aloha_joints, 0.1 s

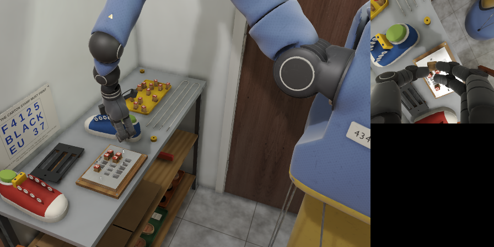R joints 7 130 -50 127 -48 11 38, 279 -740 958, -16 -8 -98, 30 95 -13, 9, tips 0 -17 159, 15 16 161, -15 14 160. Torso joints 688. Base. Camera 856 -39 1670, -64 -47 -60, -61 80 2
[0.129, 2.275, -0.864, 2.218, -0.833, 0.191, 0.663, 0.06, 0.000, -0.017, 0.159, 0.015, 0.016, 0.161, -0.015, 0.014, 0.160, 0.688, 0.000, 0.000, 0.000]

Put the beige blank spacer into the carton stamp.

[0.046, 2.244, -0.732, 2.254, -0.864, 0.118, 0.501, 0.05, 0.000, -0.016, 0.158, 0.015, 0.013, 0.160, -0.015, 0.014, 0.160, 0.687, 0.000, 0.000, 0.000]
